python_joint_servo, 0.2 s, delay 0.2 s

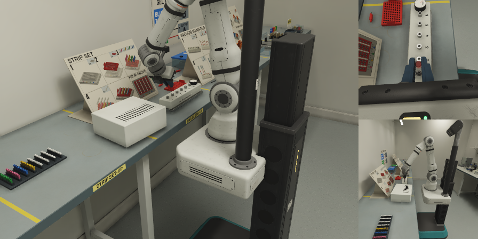R joints -8 8 138 -58 52 -45, 406 -102 967, 9 -66 -74, -99 -13 0, 11. Torso joints 458. Base. Camera -444 1002 1463, 53 -73 -43, -82 -58 -2
arm.servo_j([-0.139, 0.136, 2.416, -1.017, 0.907, -0.777])
arm.gripper.move(0.011)
torso.move(0.458)
base.move(0.000, 0.000, 0.000)

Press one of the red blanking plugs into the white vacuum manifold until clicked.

arm.servo_j([-0.073, 0.165, 2.428, -1.088, 0.856, -0.753])
arm.gripper.move(0.000)
